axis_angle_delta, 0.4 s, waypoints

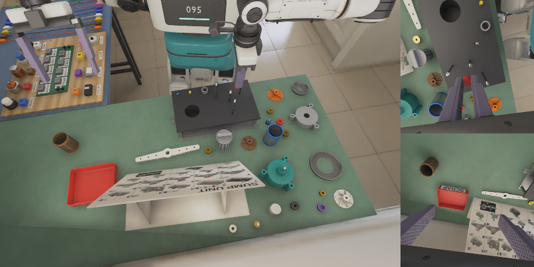R 418 -320 1125, 46 14 -88, -30 95 0, 128. L 314 162 1008, 0 1 -100, -99 -13 0, 16. Base. Camera 795 100 1572, -44 -7 -90, -10 99 -3

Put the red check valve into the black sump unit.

right position: 0.0 0.0 0.0; rotation: 0.93 -0.02 0.37 0.1
left position: -3.6 -8.1 3.3; rotation: -0.04 0.01 1.00 15.4; gripper: 0.0
base: 0.0 0.0 0.0
